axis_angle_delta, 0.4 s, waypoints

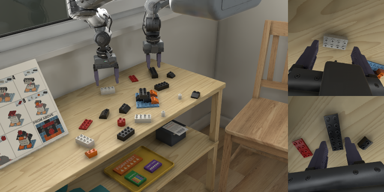R 479 -215 57, -1 0 -100, -58 -81 0, 40. L 511 59 57, -1 0 -100, -54 -84 1, 78. Base. Camera -604 937 719, 63 -62 -47, -72 -70 -3

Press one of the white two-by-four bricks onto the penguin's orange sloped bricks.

right position: -0.1 0.1 0.0
left position: 0.0 0.0 -1.6
base: -0.1 0.0 0.0
